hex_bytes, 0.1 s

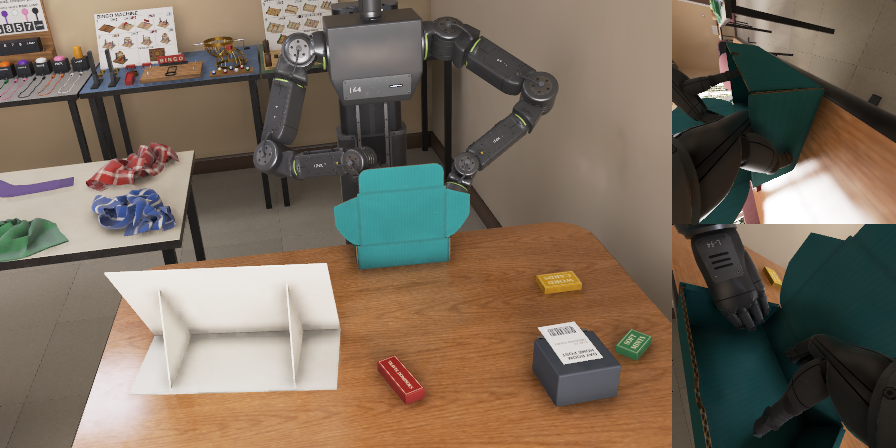R 79 853 1531, 1 100 -2, 61 -2 -79, 81, tips 13 -10 103, 17 89 104, 3 90 105, -11 90 102, -24 88 86. L 218 889 1530, 17 73 -67, 98 -13 12, 5, tips 12 -39 103, 18 -57 104, 4 -57 104, -11 -56 102, -23 -57 92. Base. Camera 1666, -4 47 88, 100 8 0

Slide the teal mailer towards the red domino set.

7A687D7498008008000008008008008008008008008008008008008008008008007938008588087E6820FFF7F67F57F4800800800800800800800800800800800800800800800
